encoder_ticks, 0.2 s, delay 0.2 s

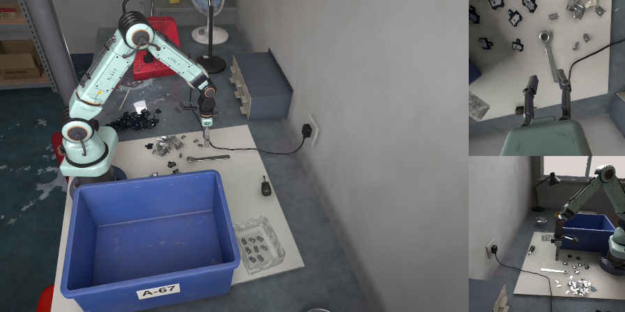R joints -19 33 9 113 6 35 14, 326 153 112, 0 0 -100, -15 99 0, 35. Camera 354 -654 858, 6 70 -71, 100 -2 7
1834,2424,2150,3328,2116,2444,2209,35

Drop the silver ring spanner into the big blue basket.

1811,2581,2146,3287,2127,2327,2212,35
